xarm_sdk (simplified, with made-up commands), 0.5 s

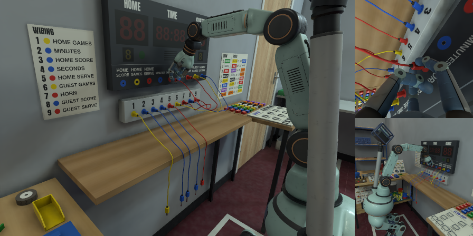R 582 -32 1130, 50 -3 -87, 87 -4 50, 21, tips 0 28 100, 14 4 146, -13 5 146. Base. Camera -92 719 1262, 62 -72 -32, -74 -67 5
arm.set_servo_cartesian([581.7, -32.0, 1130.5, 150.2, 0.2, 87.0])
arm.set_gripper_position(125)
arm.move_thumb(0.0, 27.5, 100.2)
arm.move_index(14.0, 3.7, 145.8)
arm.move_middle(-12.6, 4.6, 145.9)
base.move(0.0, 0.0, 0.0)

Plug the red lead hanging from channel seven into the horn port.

arm.set_servo_cartesian([589.9, -31.7, 1130.6, 150.3, 0.2, 87.1])
arm.set_gripper_position(36)
arm.move_thumb(0.0, 27.5, 100.3)
arm.move_index(2.8, 2.6, 140.9)
arm.move_middle(-1.8, 3.1, 141.6)
base.move(0.2, 0.0, 0.0)
